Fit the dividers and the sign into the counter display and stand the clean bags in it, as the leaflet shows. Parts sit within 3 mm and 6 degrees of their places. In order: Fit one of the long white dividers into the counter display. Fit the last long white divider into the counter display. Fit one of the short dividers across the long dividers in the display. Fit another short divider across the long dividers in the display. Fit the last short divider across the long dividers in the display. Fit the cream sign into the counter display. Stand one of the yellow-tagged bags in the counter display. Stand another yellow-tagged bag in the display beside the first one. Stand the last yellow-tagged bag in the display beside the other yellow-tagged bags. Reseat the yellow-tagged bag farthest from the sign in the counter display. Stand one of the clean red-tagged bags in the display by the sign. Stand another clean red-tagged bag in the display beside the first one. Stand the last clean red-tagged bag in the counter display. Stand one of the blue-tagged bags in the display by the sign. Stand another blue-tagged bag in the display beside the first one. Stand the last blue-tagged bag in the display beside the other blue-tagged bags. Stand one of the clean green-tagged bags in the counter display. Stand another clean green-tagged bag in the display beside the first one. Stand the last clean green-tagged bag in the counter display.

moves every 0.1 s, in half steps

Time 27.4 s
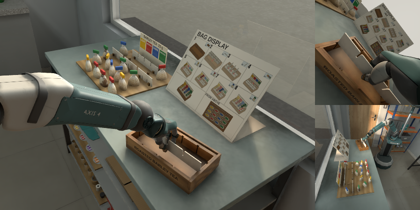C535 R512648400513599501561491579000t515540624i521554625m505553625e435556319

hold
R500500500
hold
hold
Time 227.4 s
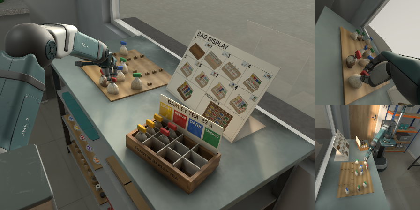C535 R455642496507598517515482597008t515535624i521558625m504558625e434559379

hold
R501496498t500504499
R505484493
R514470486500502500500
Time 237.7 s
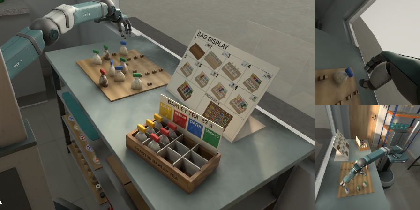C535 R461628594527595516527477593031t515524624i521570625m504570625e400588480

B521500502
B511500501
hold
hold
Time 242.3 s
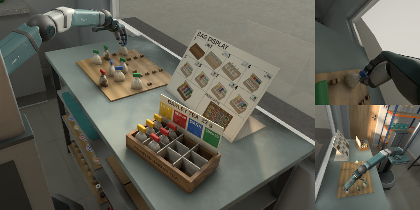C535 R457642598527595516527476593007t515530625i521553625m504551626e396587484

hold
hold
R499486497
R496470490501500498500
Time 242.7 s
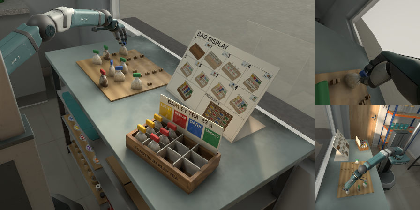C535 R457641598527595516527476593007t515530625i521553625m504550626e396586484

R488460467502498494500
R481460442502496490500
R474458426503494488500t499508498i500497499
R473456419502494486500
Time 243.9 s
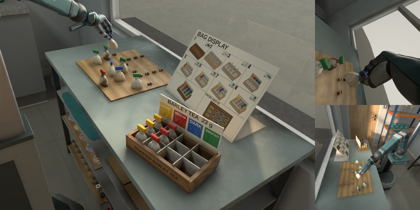C535 R444618561547585524512467594007t515530625i521553625m504550626e379545451

R500500500
hold
hold
B495500498
B487500493
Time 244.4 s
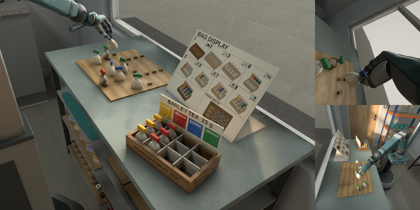C535 R444618561547585524512467594007t515530625i521553625m504550626e380545451

B477500488
R501498498500500500500 B468501482
B459501478
R503498497 B451501475
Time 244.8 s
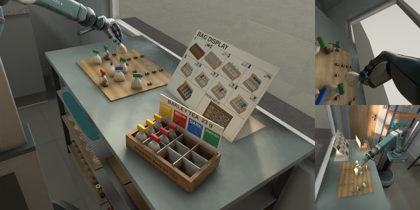C535 R460619546548585521516467593007t515530625i521553625m504550626e389545439

B444501472
B439502467
B435502465
B432502465
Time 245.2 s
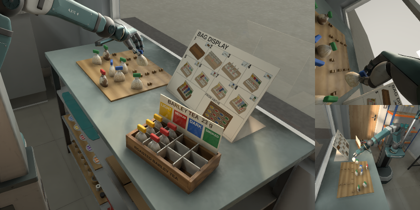C535 R487618514550585517525467591007t515530625i521553625m504550626e406545415

B430502464
B431503463
B432503464
B434502467
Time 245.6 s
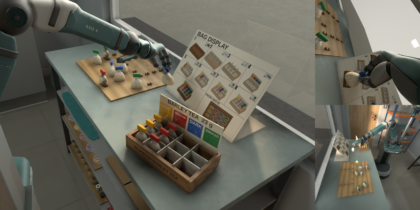C535 R514618475551585511535467588007t515530625i521553625m504550626e423545385

B438502469
B443502470
B450502474
B457501479
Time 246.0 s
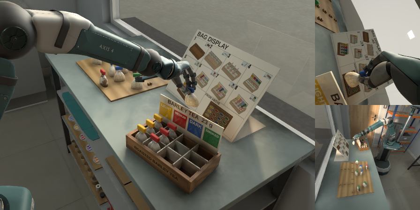C535 R533618440552585507543467584007t515530625i521553625m504550626e434545359

R499500502 B465501483
R498500504 B474501487
B484501492
hold
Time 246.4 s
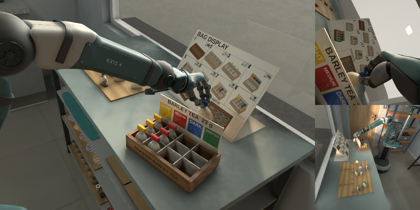C535 R540618423552585505546467582007t515530625i521553625m504550626e438545347

hold
hold
hold
hold
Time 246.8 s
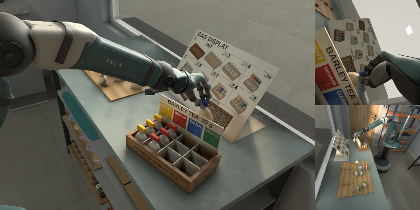C535 R540618424552585505546467583007t515530625i521553625m504550626e438545346

hold
hold
R500482500 B500500500
R500460500
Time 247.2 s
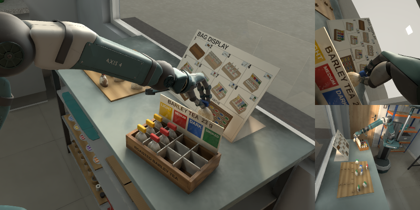C535 R540617423552585504546467582007t515530625i521553625m504550626e438544346

R500432500
R497416497
R481424479
R463446459502502501500
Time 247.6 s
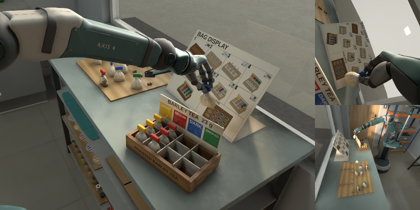C535 R539602422552585504546467582007t515530625i521553625m504550626e433541342

R450484444502504501500
R443522439501504503500
R449554446501504503500
R460572455
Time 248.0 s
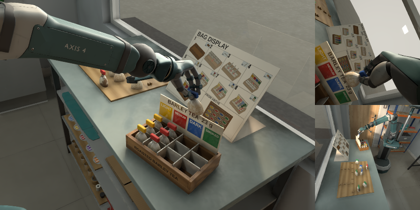C535 R527604410552585504549466581007t515530625i521553625m504550626e422536334

R478586474500502500500
R492588488
R499572497
R498546499
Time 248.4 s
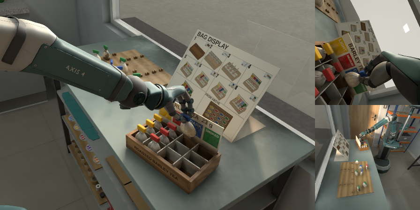C535 R524622406552585504549466580007t515530625i521553625m504550626e425537335

R498522499
hold
hold
hold
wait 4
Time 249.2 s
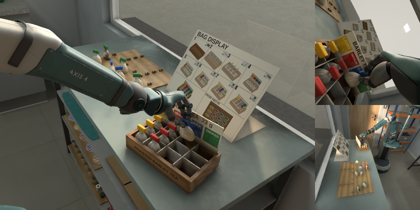C535 R524625406552585504549466580007t515530625i521553625m504550626e427538336

R503504499495498502500
R503510499490498504500
R504522500490496504500
R504532502490496502500
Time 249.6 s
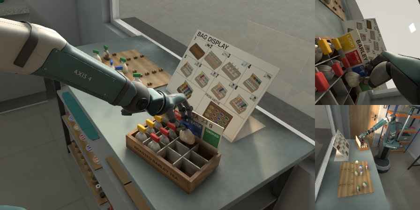C535 R525628406550587500548473583007t515530625i521553625m504550626e428538337

R502542501
R500544500497500501500
R496538498
R496528500500500500500t500506498i500498499
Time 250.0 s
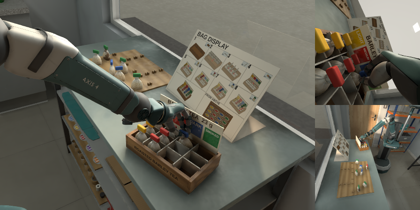C535 R524637406549587498548475584007t515530625i521553625m504550626e432540340

R496514500t500502500i500499500m500499500
R498506499t500499500i500501500m500501500
Rt500497500i500503500m500503500
Rt500495500i500505500m500505500
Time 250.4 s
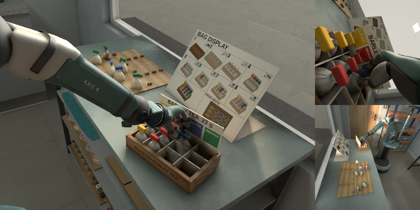C535 R524638406549587498548474584011t515527625i521555625m504552626e433541341

Rt500495499i500510500m500515499
Rt500499500i500508500m500512499
Rt500505500m500508499
hold
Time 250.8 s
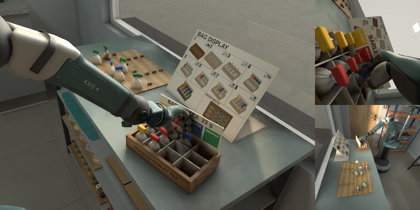C535 R524638406549587498548474584023t515525624i521563625m504564625e433541341

hold
hold
hold
R493482501500498500500t500494500i500507500m500506500
R486460503
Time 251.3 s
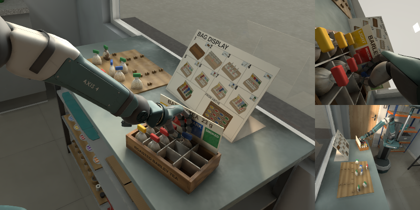C535 R524637406549587499547474584021t515529625i521565625m504565625e432540340

R485442500
R491430501i500502500
R498414506
R499404517500498500500
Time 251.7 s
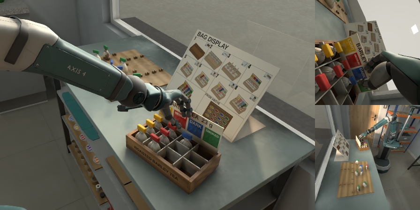C535 R522622407549587499547474585032t515524625i521571625m504570625e424537335

R494428550501494503500
R490464582502490505500
R484496602502486505500
R478510606503486503500
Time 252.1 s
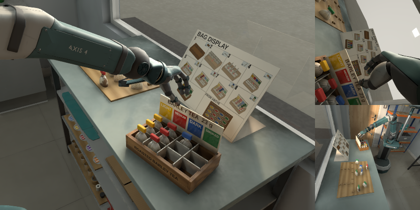C535 R520612422547588503542475587032t515524625i521571625m504570625e425538339

R471516607505486504500
R468520608505486504500
R462520608503486503500
R458518606502486505500
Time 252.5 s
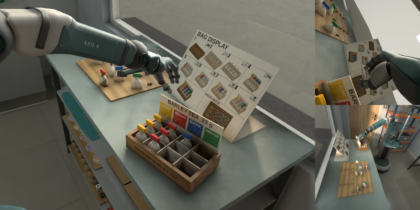C535 R514616444543590509533474591032t515524625i521571625m504570625e430542350

R452516604504486506500
R451516603505488504500
R445516601503486503500
R442518597502486505500
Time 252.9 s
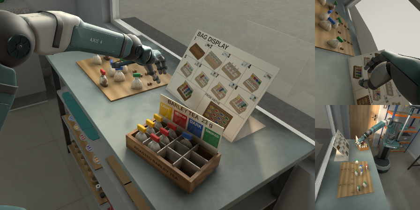C535 R504619466539591515525474593032t515524625i521571625m504570625e432549361

R438518596502488505500
R437516593502488505500
R434514592503488503500
R431516588503488503500
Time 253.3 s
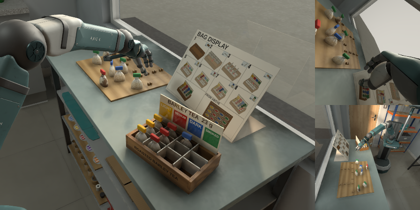C535 R491623486534592518518475595032t515524625i521571625m504570625e432556372

R427516587502488505500
R424516583502488505500
R421514580502488505500
R419514579502488505500
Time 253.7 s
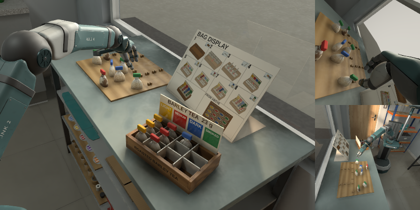C535 R477626501529593521511474596032t515524625i521571625m504570625e429566383

R418514576500488504500
R421514569501490503500
R435510553503492503500
R455506535501494503500
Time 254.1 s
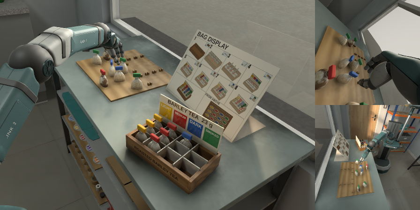C535 R459629518524594524504475597032t515524625i521571625m504570625e425577393

R475502518
hold
R497500501
hold
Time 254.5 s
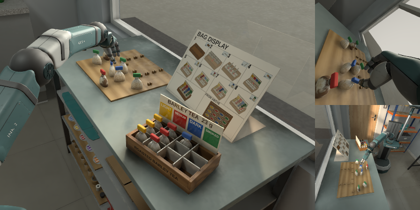C535 R456629520523594524503475597032t515524625i521571625m504570625e424580394

R500502500
R504512502
R509524504
R515542506500502500500
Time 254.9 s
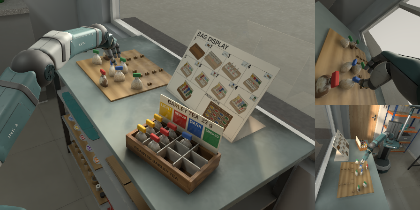C535 R457631521523594524503475597032t515524625i521571625m504570625e425581395

R514550508
R512546507
R508530508t500506500i500496500m501495500
R505514504
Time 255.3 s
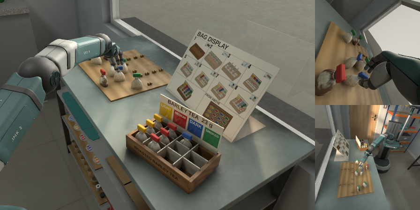C535 R459641522524594524504475597030t515524625i521570625m504570625e426587397

R502504501502500501500t500506500i500496500
Rt500505500i500495500m500495500
R501500498500500500500t500504500
Rt500505500i500495500m500495500
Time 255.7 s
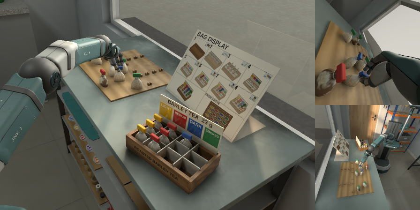C535 R460642522524594524504474596017t515531625i521564625m504563625e426587397

R500500500t500505500i500495500m500495500
Rt500505500i500495500m500495500
Rt500499500i500495500m500501500
Ri500495500
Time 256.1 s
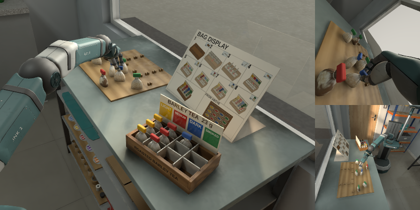C535 R460642522524594524504474597010t515535625i521559626m504560626e426587397

Rt500505498i500499499m500498499
Rt501511497i500498499m500496499
hold
Rt501508498i499497499
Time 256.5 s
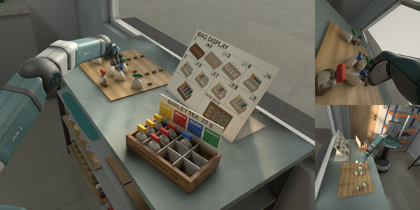C535 R460642522524594524504474597008t516537624i521559626m504559625e426587397

Ri499495498m500497499
Rt500506498
hold
R500496500
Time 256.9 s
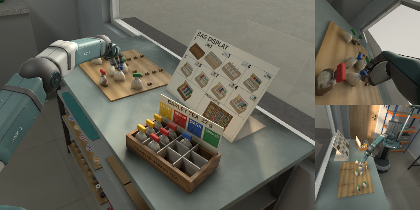C535 R460642522524594524504474597008t515536624i521558625m504559625e426587397

R500480500
R500458500
R500432500
R501414498
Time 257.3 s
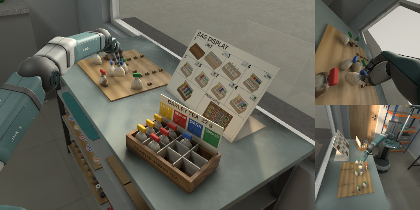C535 R460633523524594524504474597008t515536624i521558625m504559625e426586397

R506404485500502500500
R515410469500504500500
R529436441500506500500
R539468417498508499500
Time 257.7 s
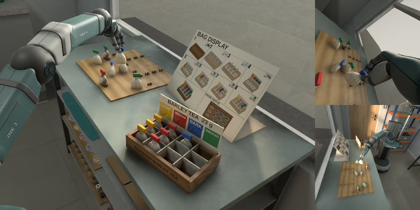C535 R463616516524594524507474596007t515536624i521558625m504559625e426574390

R541486402498510499500
R542496398498510499500
R539500397498510499500
R537500396498510499500i500497499
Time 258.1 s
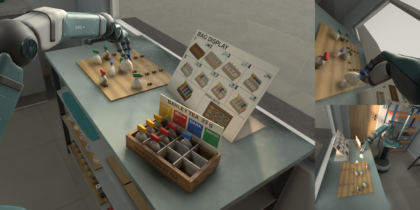C535 R472614494527594522513474596007t515536624i521558625m504559625e426555374

R535500395497510501500
R536500398497512501500
R542500400496512500500
R548500401496514500500
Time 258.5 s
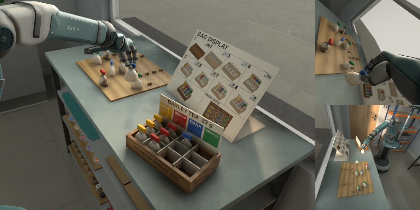C535 R479614472529594519521475594008t515536624i521559625m504559625e424545359

R553500403497516501500
R555500404498516499500
R553500403496516498500
R548498401496516500500
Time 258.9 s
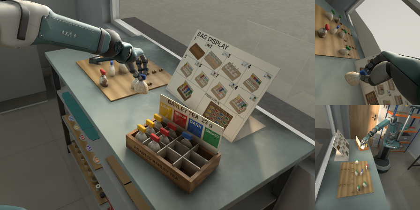C535 R489614452531594514532476592008t515536624i521559625m504559625e422539347

R545498397496516500500
R541498396498516499500
R537500396498518499500
R537500396496518500500
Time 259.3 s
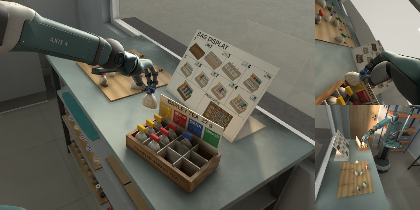C535 R497614430532594510543476587008t515536624i521559625m504559625e418536336

R545498397496518500500
R555498404496520498500
R571498413496522498500
R582502424496522500500
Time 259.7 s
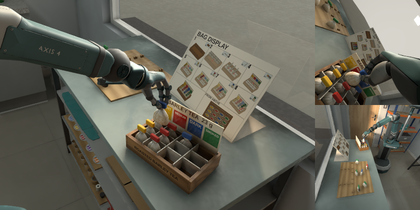C535 R507614410534594503554478581008t515536624i521559625m504559625e415534330

R577524435497520501500
R564544446498516499500
R538552466
R517546485t499506498m500497498
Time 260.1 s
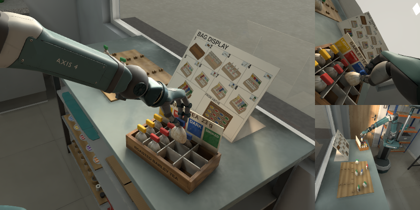C535 R519620399533594499563479575008t515536624i521559625m504559625e422536332

R504526495
hold
hold
hold
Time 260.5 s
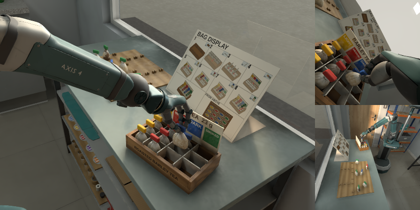C535 R520625398534594498563479575007t515536624i521558625m504558624e423536333

R504510500497502507500
R505524498495504513500
R503542497495502511500
R501552498
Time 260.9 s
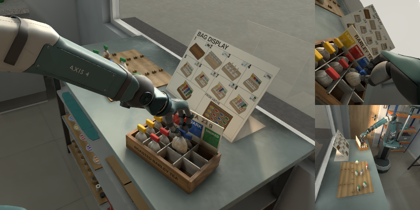C535 R520630398528596495565485574007t515536624i521558625m504558624e426537335

R500550500
R499540502t500505499m500498500
R499524502t500502500i500499500m500499500
R500508500t500499500i500501500m500501500
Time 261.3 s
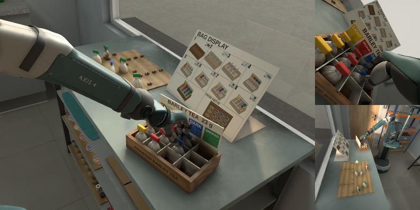C535 R520638398527596495565486574008t515535624i521558625m504559625e430539338

Rt500497500i500504500m500503500
Rt500496500i500504500m500504500
hold
Rt500497500
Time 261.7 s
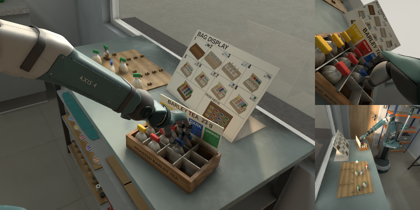C535 R520638398527596495565485574015t515532625i521562625m504562625e430539338

Ri500501500
Rm500501500
Ri500501500
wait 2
R496482500t500489500i500510500m500510500
R493464501
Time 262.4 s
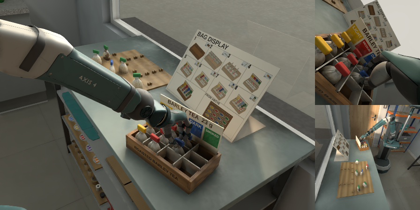C535 R520637398527596495565486574022t515529625i521565625m504565625e430539337

R492448503t500491500
R497440503
R499422502
R500410504502500501500
